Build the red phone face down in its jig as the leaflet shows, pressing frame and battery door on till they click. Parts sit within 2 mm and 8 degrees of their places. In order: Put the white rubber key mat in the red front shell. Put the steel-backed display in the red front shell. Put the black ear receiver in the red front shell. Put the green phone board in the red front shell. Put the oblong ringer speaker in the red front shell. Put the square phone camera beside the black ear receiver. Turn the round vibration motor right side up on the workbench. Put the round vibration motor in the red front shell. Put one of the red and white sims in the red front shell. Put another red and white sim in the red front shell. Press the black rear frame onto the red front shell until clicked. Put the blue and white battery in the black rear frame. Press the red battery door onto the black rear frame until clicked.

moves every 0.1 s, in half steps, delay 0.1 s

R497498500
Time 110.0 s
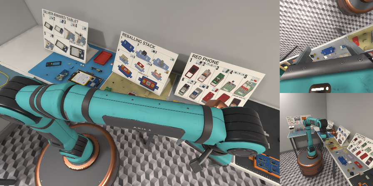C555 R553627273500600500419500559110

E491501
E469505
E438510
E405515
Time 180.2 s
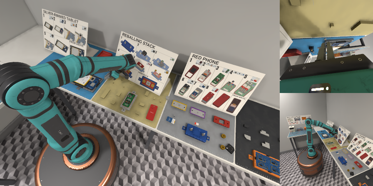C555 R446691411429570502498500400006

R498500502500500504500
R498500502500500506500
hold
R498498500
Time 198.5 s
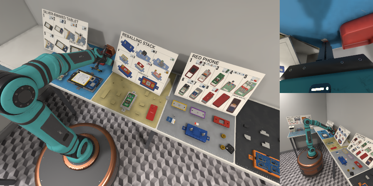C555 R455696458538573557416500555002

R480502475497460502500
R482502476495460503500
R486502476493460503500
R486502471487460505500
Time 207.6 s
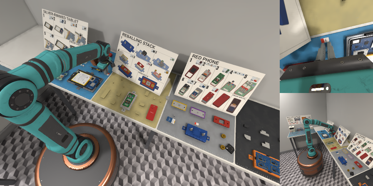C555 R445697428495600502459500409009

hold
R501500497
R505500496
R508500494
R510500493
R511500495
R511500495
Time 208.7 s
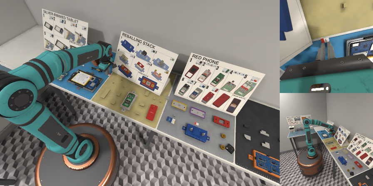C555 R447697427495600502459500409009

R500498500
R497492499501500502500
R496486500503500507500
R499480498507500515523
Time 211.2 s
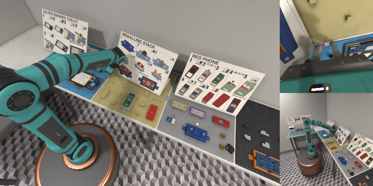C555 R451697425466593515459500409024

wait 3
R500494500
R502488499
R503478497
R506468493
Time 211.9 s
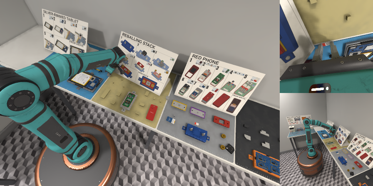C555 R451696425466593515459500409024

R509460485500506500500
R515458474500516500500
R524464461500538500500
R532470447500560500500
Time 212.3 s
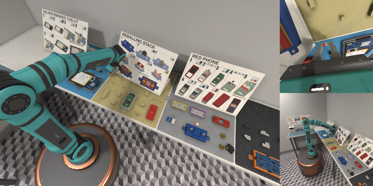C555 R453691423467593517455500411024

R538480440500582500500
R542486436502596499500
R542492438502604499500
R542494438501606499500
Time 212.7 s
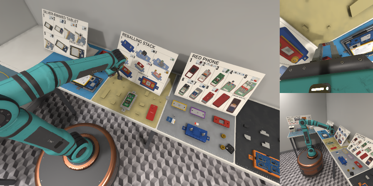C555 R459688414477593529421500438024

R542496441500608500500
R539498441500608500500
R539498443501608498500
R539498443500608498500
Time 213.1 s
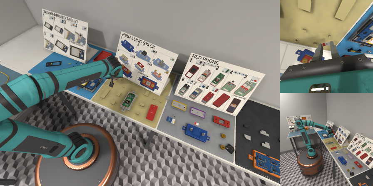C555 R465687405496593537400499492024

R538498442500608498500
R538498442500608498500
R536498439499608498500
R537498437499610498500
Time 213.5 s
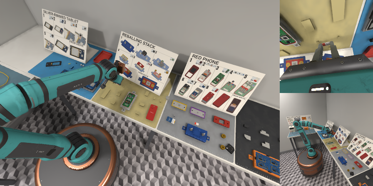C555 R471687396517593533413499549024

R536496435501610497500
R536496435500610497500
R536498431500608497500
R536498428498608499500
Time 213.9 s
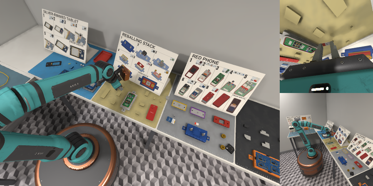C555 R477687386532593518455499589024

R537498422496608498500
R537498421496604499500
R534500423498594498500
R531502427498578498500
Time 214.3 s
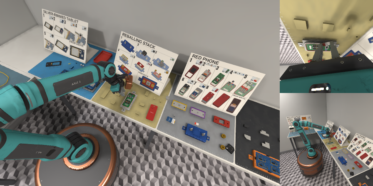C555 R483688374536593497511499599024

R528504436498554498500
R521508450498532499500
R514506469497516499500
R508504484
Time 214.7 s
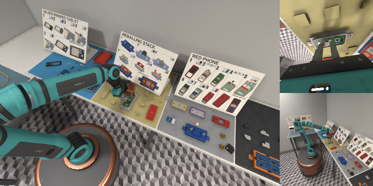C555 R487689365534593486539499592024

hold
hold
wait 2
R497504499
R497512499
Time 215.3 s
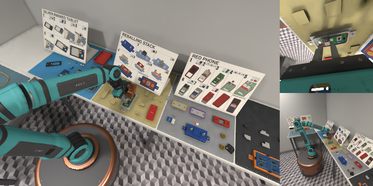C555 R488689364534593485541500591024

R497514499
R497512499
R497508499
R499506498
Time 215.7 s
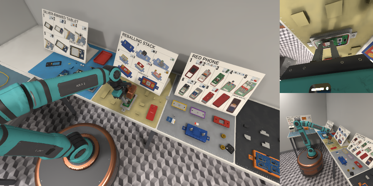C555 R488691364534593485541500591024

hold
hold
hold
hold
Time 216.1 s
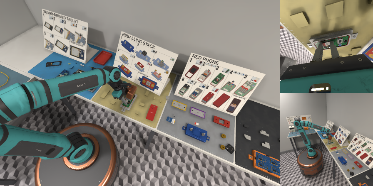C555 R488692364534593485541500591024

R497498499500500500504
hold
hold
R499498498
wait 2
R497486499
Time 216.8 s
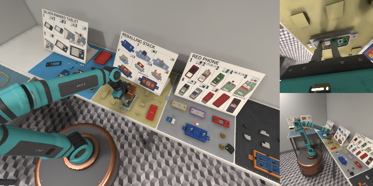C555 R488692364534593485541500591028

R497472499
R507456497
R525446491500500500494
R554444483501500502500
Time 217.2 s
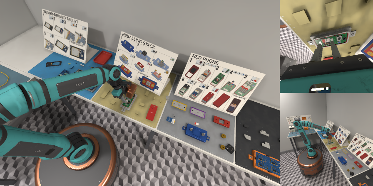C555 R488688363534593485541500591028

R584446471502500504500
R614458462503500507500
R635472455504500509500
R648486449504500509500
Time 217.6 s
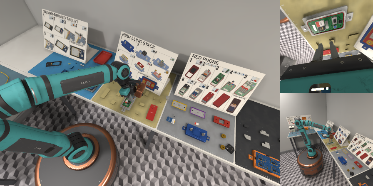C555 R501680359531594486541500591022

R655494446504500509500
R657498445505498511500
R657498445505498511500
R657498446506498513500
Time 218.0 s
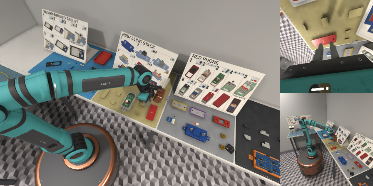C555 R526679352525596489540500592022

R658498446506498513500
R658500447506498513500
R658500447506498513500
R656500447505500513500
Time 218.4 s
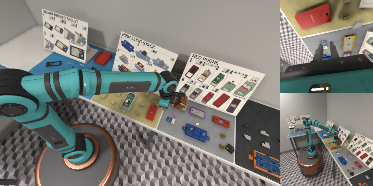C555 R551680344518598492539500592022

R656500447505500513500
R654500448505498511500
R654502448505498511500
R652510449504498509500
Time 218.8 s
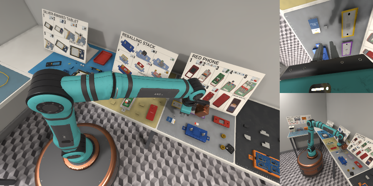C555 R575680336510599495539500592022

R644522451503500507500
R621540459502500506500
R595550467502500504500
R563550478
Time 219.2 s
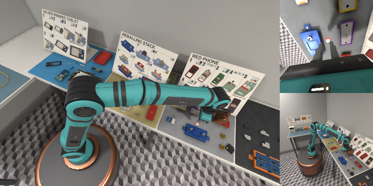C555 R598684328505600497538500592022

R538542487
R518526492
R507514497
hold
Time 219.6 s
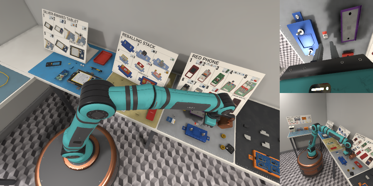C555 R604691326505600498538500592022

hold
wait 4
R496494502
hold
hold
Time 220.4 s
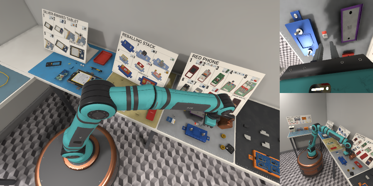C555 R605691326505600498538500592022

hold
hold
R497508499502500499484
R497518499
R497524499
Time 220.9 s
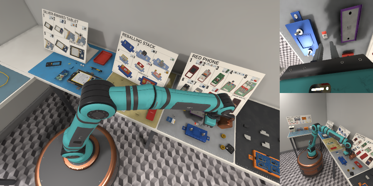C555 R604691326505600498538500592021

R497524499
R497520499
R497514499
R500510500
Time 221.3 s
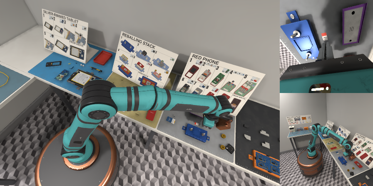C555 R604696326505600498538500592003

R498506501
R494502502
R490498502500502500500
R486498502500512500500
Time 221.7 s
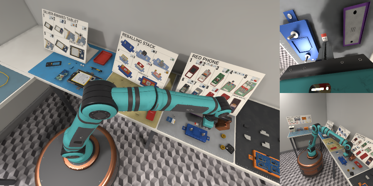C555 R605697326505600498538500592003

R482498503500522500500
R477498503500534500500
R476498505500540500500
R472498508500538500500
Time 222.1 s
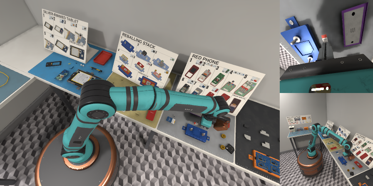C555 R602697327505600498547500588003

R470498511500530500500
R470498516500520500500
R470498520
R469498522
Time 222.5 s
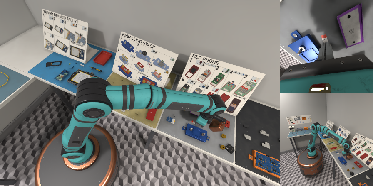C555 R598697328504600497562500579003

R468500524
R468498524
R468500524
R468500524
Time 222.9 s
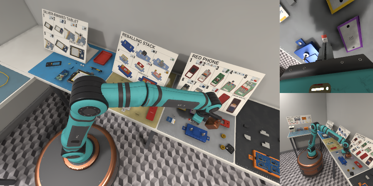C555 R594697332504600497564500577003

R469500523
R469500523
R469500523
R468500524
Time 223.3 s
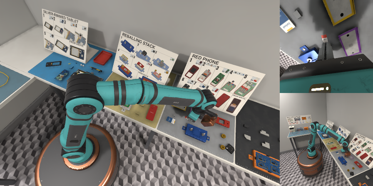C555 R589697336504600497564500577003

R468500524
R468500524500498500500
R469500523500494500500
R474500522500480500500
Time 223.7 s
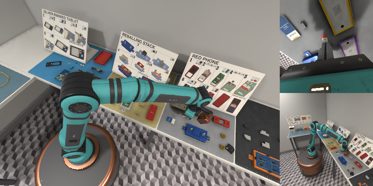C555 R584697339504600497563500577003

R476500522500468500500
R477500523500460500500
R476500522500460500500
R470500521500472500500
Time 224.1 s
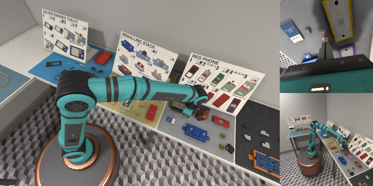C555 R581697343505600497552500585003

R468500517
R466500517
R464500517
R464500517
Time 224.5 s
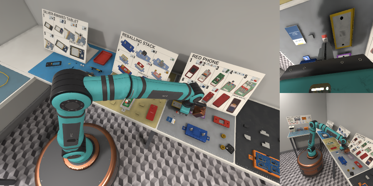C555 R576697346505600498542500591003

R463500515
R463500515
R463500515
R463500515
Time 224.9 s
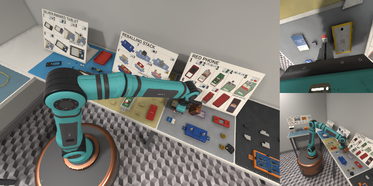C555 R571697348505600498541500591003

R463500515
R463500515
R465500514
R470500511
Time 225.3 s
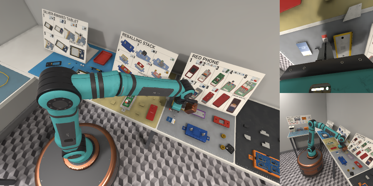C555 R565697351505600498541500591003

R474500510
R480500509
R484500507
R487500506500498500500
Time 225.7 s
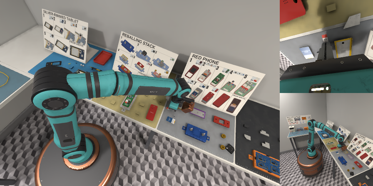C555 R562697352505600498542500591003

hold
hold
hold
R496500500
R494500501
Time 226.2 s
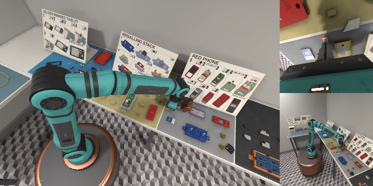C555 R560697353505600498541500591003

R490500502
R486500504
R487500506
R487500506
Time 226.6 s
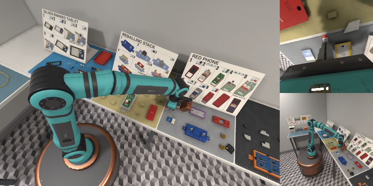C555 R559697354505600498541500591003

hold
R492500501
hold
R496498500
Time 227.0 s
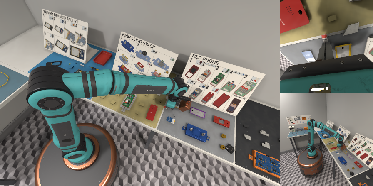C555 R558697354505600498541500591003

R497496499
R499492498
R501484497497500493500
R500478500495500485519
R486478504490500474500
R474484510485500465500
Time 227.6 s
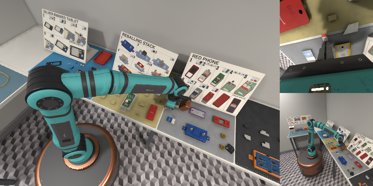C555 R558696354507600497541500591011

R466488513482500460500
R463490516481500458500
R473492512486500469500
hold
